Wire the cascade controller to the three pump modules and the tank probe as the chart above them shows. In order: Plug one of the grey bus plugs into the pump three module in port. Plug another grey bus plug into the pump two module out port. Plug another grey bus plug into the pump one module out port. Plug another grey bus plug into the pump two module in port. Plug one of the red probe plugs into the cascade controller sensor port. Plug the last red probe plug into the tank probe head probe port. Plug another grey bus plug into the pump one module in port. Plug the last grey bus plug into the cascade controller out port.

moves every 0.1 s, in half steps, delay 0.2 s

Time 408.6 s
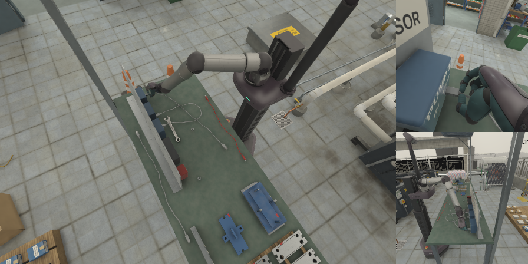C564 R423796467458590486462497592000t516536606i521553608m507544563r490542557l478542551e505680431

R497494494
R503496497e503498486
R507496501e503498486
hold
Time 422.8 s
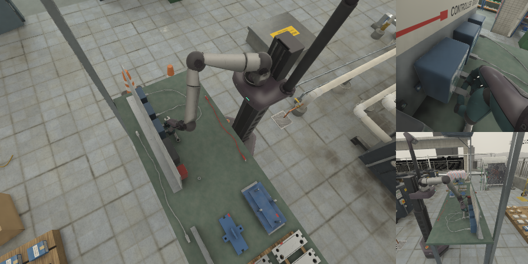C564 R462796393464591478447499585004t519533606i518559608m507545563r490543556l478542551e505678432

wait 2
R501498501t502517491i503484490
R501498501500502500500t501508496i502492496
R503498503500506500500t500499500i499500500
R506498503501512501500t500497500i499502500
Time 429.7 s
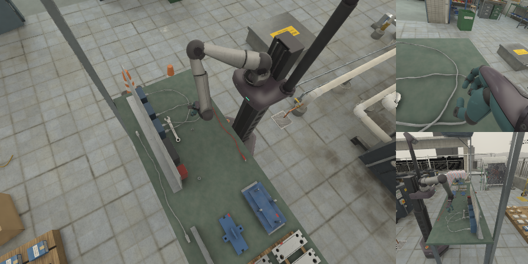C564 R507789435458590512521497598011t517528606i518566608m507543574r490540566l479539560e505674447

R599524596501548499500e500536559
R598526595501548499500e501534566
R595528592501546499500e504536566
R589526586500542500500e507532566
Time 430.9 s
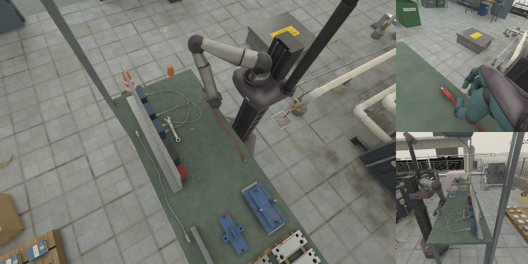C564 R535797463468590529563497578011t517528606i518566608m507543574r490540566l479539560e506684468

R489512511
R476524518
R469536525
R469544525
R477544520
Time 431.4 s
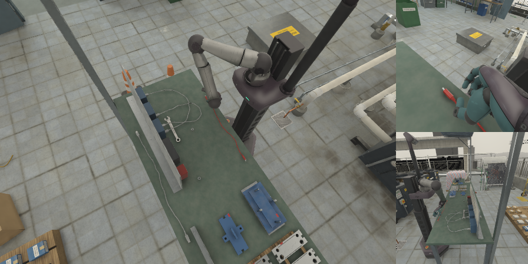C564 R533799465468590530563497578011t517528606i518566608m507543574r490540566l479539560e506685469

R487542513
R494530506
hold
hold
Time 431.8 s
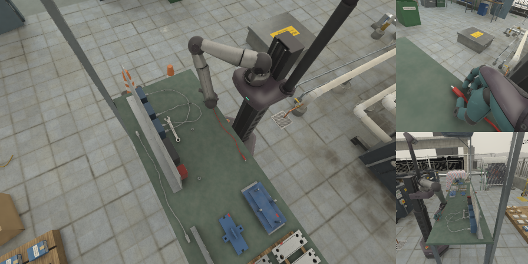C564 R530806467468590530563497578011t517528606i518566608m507543574r490540566l479539560e506689469

R501504501501500499500
Rt499504501i500495500
hold
Ri501495500
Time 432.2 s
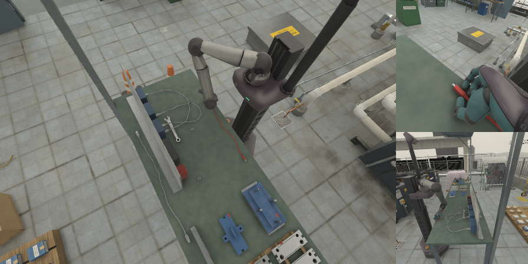C564 R530807467468590530563497578010t518529605i518566608m507543574r490540566l479539560e506690469

Rt499502501i500495500
Rt499502501i501495500
Rt499500501i500499500
Rt500504498i501494497m500501499r500500499l500500499
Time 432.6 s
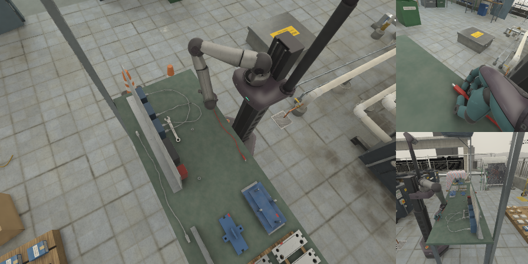C564 R529807467468590530563496578003t518532606i518559608m507543574r490540566l479539560e506690469

Rt500512494i502488492m500500497r500500497l501500497
R501502501t501517491i503484489m500500497
R501494501t501515493i503486491m500500497r500500497l501501497
R501484501t502516493i503484491m500500497r500500497l501501497
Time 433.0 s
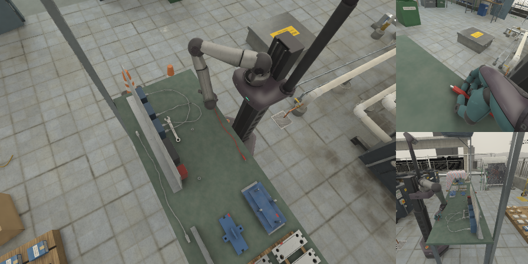C564 R530807468468590530563496578000t518535604i519557606m507543572r490540564l479539558e506690469

R501468501t502514494i503485492m500500497
R503458500t502510496i502489494m500500497r500500497l500500498e504462513
R503464500t501506498i501493496m500500497l500500498
Rm500500497r500501497l500500498
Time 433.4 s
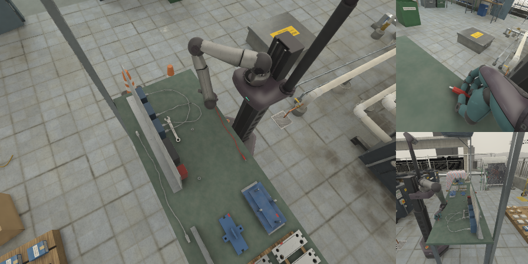C564 R529804468468590530563496578000t517536605i519556608m507543568r490540561l479540554e507687470

Rm500500497l500501498
Rt502507497m500501498
Rm500501498r499501499
hold
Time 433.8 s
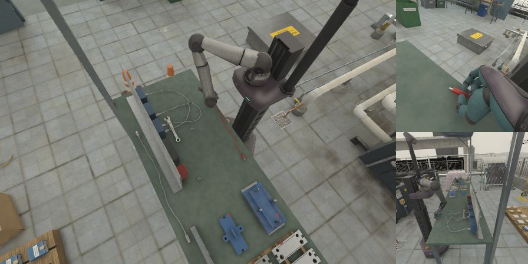C564 R529801468468590530563496578000t517535606i519556608m507544564r490541558l479540552e507685471

R500496497m500501499r500501499l500501499
R497484483499496501500
R492470460499490501500
R483456429500482500500r499502499
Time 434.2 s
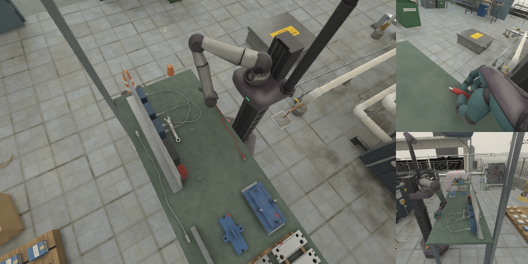C564 R529801467468590530563496578001t517535606i519556608m507545562r490541557l478541551e507684470

R476448402500474500500
R470454380500466500500e486480415
R467462368500458500500
R465478363500454500500
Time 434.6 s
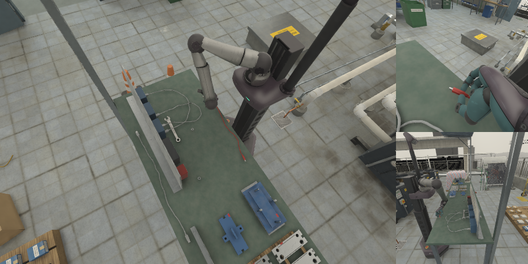C564 R526794456466590526555497583001t517535606i519556608m507545562r490543556l478542551e505680461

R465488360499452499500
R463498359499452499500
R463500359499450499500
R463502359500450500500e508514398
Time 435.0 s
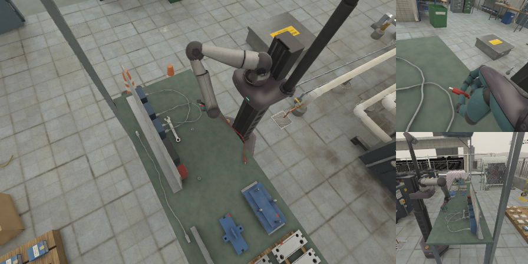C564 R520791435461590517533497594001t517535606i519556608m507545562r489543556l478542551e504680444

R462502357500450500500t503507496
R462502357500452500500
R462502357499452499500
R463500359499450499500
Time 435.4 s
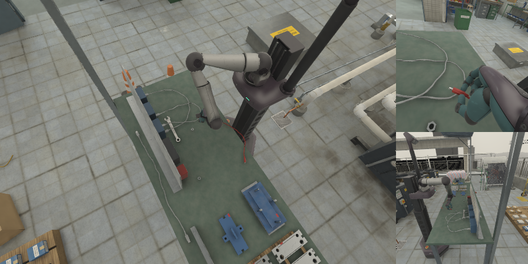C564 R513791409458591505504496600001t518535605i519556608m507545562r489543556l478542551e505682428

R463500359499450499500
R463500359500450500500t501507497
R460500359500450500500t501508497i502492496
R459502360500450500500e525508441
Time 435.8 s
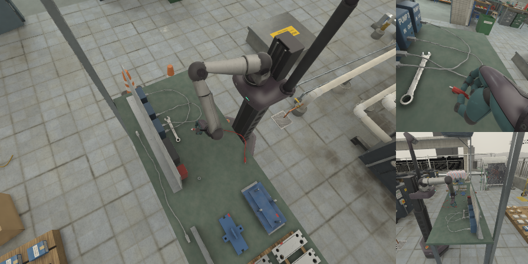C564 R507792390459591495481496598001t519535605i519557608m507545562r489543556l478542551e509682415

R455502364499452499500t501510495i502490494
R446506378499460499500t502512494i502488493
R439510397500470500500t502513492i502486491
R441512424t502515491i503485490
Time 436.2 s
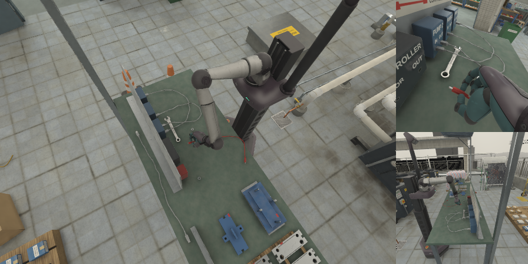C564 R500792367462591485457496590001t519535605i519557608m507545562r489543556l478542551e513684406

R448514448t503517490i504484489
R465508473
R480504489t502517491i503484490
Rt502513494i503488493
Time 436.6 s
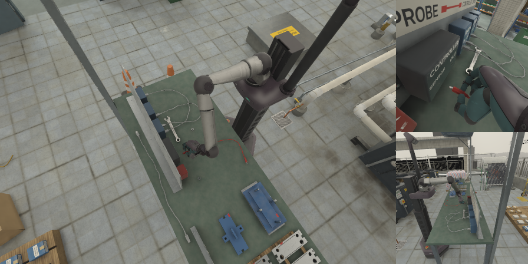C564 R491795354464592482448496585000t519535605i519556608m507545562r489543556l478542551e515687402

Rt501508497i501492496m500500499
Ri502491496
Rm499500500
Rt502509496m500500501
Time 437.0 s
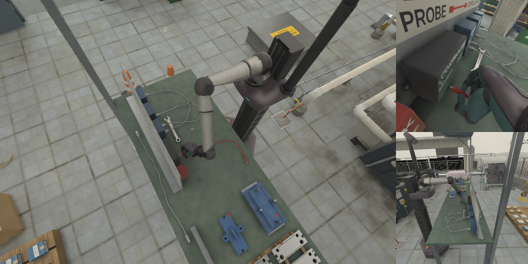C564 R490795354464591482448496585001t519535606i518556608m507545562r489543556l478542551e515688402

hold
R501498504
hold
hold
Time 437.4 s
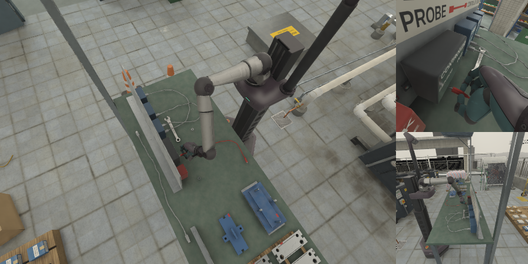C564 R490795354464591482448496585001t519535606i520556609m507545562r489543556l478542551e515688402

hold
R497498503501500496500
R494498503504500490500
R492498503506500486500
R493498501507500484500
R492498500
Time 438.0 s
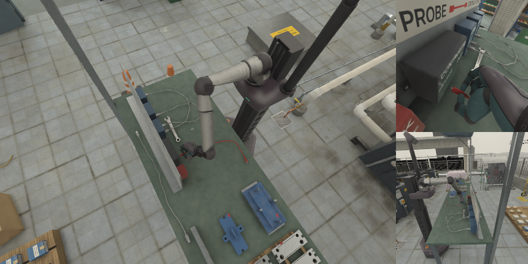C564 R489795354467593483448497585001t519535606i520556609m507545563r489543556l478542551e515688402

R490498499
R489498497
R487498496
R487498493
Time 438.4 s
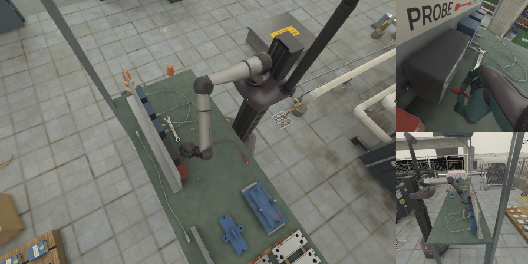C564 R488795354472595486448497585001t519535606i520556609m507545563r489543556l478542551e514688403

R487498493
Rt502510495i501490494
Rt502512494i501488493
Rt503514492i502487491
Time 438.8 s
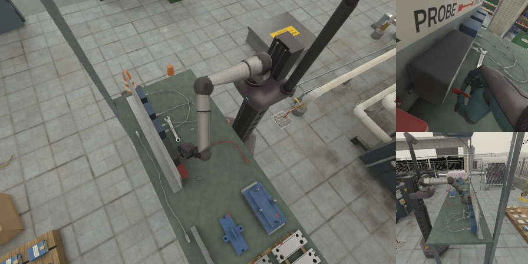C564 R487795353472595486448497585001t519535606i519556609m507545563r489543556l478542551e515689403

Rt503516491i501484489
Rt503517490i499481485
R497496500t504519489
Ri503482487
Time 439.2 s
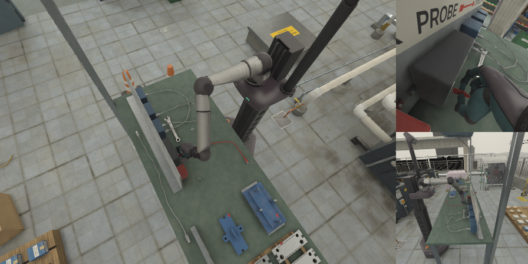C564 R486795352472595486448497585000t518535606i520556609m507545563r489543556l478542551e515689402

Rt503515492i502486491
R500498503t501505497i501495497
Rt500499500i500501500
R501498504499504504500t500496501i499503500
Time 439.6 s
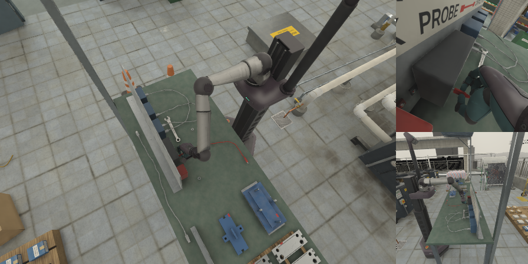C564 R486795352472595486448497585000t518535606i519556609m507545563r489543556l478542551e515689402

R506500506494510508500t500496500i499504500
R517502511493516513500i500503500
R528504517492518514500t500500499i500503500m500499503r500499502l500499501
R525504517492518514500t500501500i500502499m500499506r501496503l501497503
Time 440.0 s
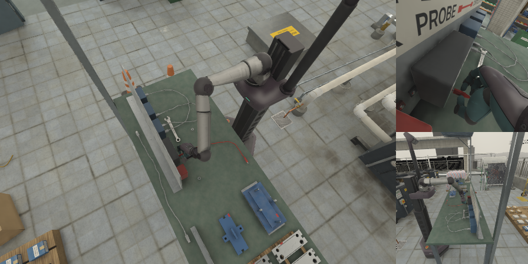C564 R486795353468594485451497587006t518531606i518560609m507545563r489543556l478542551e515689402

R517502511493518513500r500499505l501498505
R508502506496514510500i499500499m499500506r500499503
R504500504497508506500m499500506r500501505l500500502
Rl500501503
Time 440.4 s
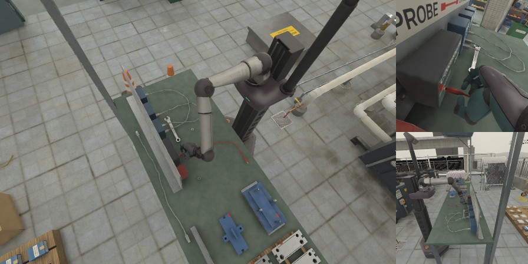C564 R489796354460590485460497591006t518532606i518562608m506544569r490541560l479539555e516690400

Rt500505500i501495500m500500503r500499505l500500504
R500498503r500499503
Ri501495500
Ri500495500
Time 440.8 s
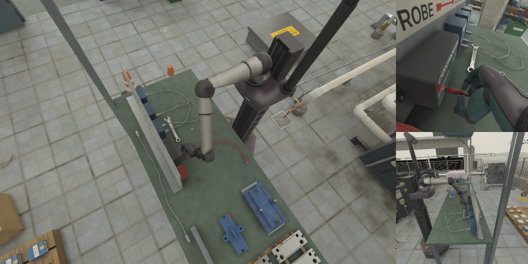C564 R489796354459590485461497592001t518536606i519559608m506544574r490540566l478539559e516691400

Rt500496500i500495500
Rt500497500i500499499
Rt500501499i500498498m500500499r500500499l501500499
Rt500506497i501495496m500500497r500500497l501500497
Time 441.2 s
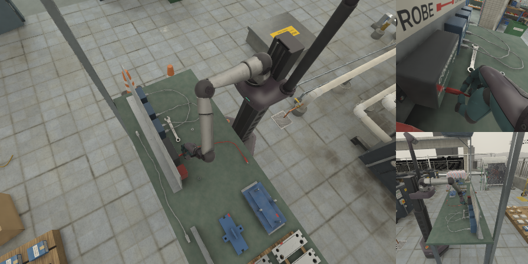C564 R489796354459590485461497592000t518534606i519555608m506544574r490540566l478539559e516691400

Rt501509495i502492495
Rt501509496i502492496m500500497r500500497l501500497
R500498503m500500497r500500497l501500498
Rm500500497l500500498
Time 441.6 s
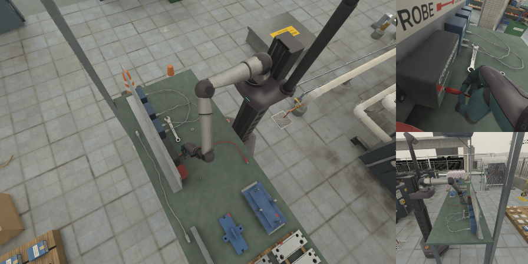C564 R489796354459590485461497592000t518536605i521554607m506544570r490540562l479539556e516691400

R497498500t501507497i499492496m500500497r500500497l500500498
R493496496t501508496i499491495m500500497l500500498
R489494494t501509496m500500497r500501497l500501498
R484492490i500491495m500500497l500501498
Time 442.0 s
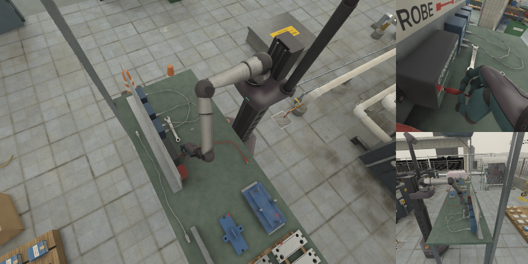C564 R489796354459590485461497592000t517537606i521554608m506544567r490540560l479539554e516691400

R480490489m500500497r500501498
R480492489
R480494492m500501499r499501499l500501499
hold
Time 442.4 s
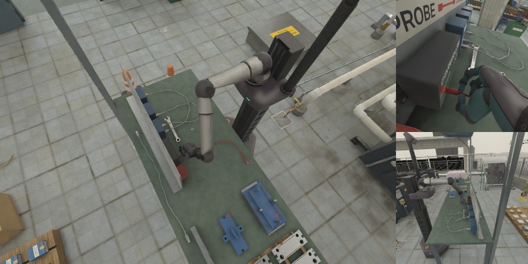C564 R488796354460590486461497592000t517537606i523554608m506544563r490541557l479540552e516691400

R483492492
R489494494r500501499
R496494499
R501496501
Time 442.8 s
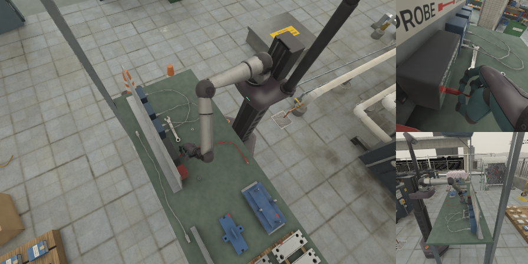C564 R488796354460590485461497592000t517537606i523554608m506545563r490542556l478541551e516691400

R506496503
R507496504
hold
hold
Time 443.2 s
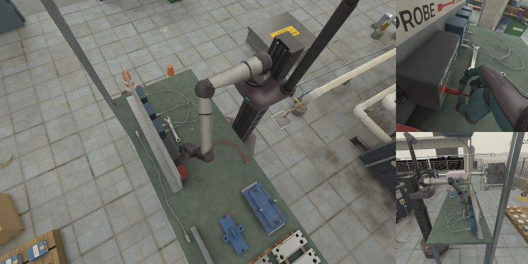C564 R488796354459590485461497592000t517537606i523554609m506545563r490542556l478541551e516691400

Rt501510495i498490494r500501500
hold
hold
hold
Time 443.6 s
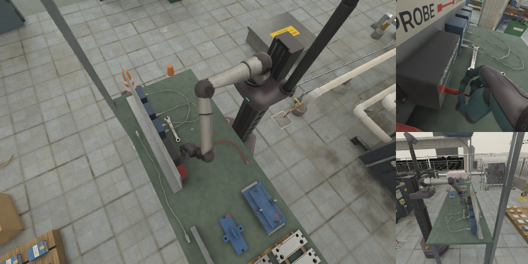C564 R489796354459590485461498592000t517537607i519553608m506545563r490543556l478541551e516690400

Ri502490494
Rt501506496i501495496m500500502r500499502l500500501
Rt501498500i499505498m500499507r500496504l500499503
Rt501493501i499511499m500499507r500498508l501498507
Rt500492501i499512500r500499507l501499504
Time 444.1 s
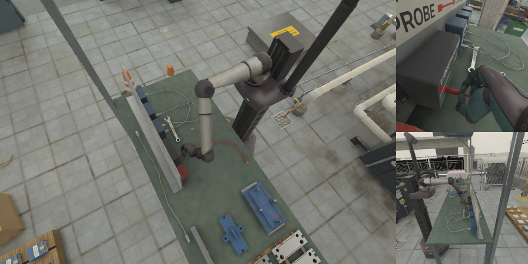C564 R489796354459590485461497592000t518536607i519554607m506544566r490541558l478541552e516690400

R500498503i499508501m500500502
Rt500498499m500500504r500500502l500500502
Ri499500500m500500504
R501496504i500499500r500500501
